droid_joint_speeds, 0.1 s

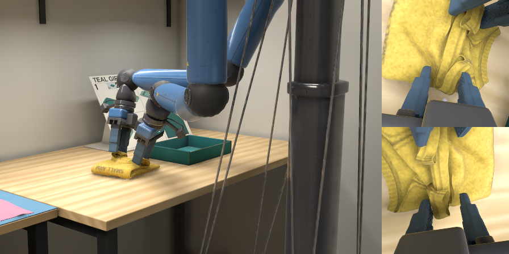R joints -19 19 72 17 -87 -166, 513 7 60, -4 30 -95, -8 95 31, 40. L joints -37 -9 101 -12 -68 47, 415 16 50, 43 -9 -90, 11 -98 15, 40. Torso joints 757. Base. Camera -564 1299 414, 52 -84 -17, -85 -53 0

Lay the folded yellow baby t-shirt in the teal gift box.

[-0.16, 0.08, -0.14, -0.31, -0.01, 0.29, 0.58, 0.18, 0.01, 0.02, 0.33, -0.01, -0.23, 0.58, 0.000, 0.000, 0.000, 0.00]
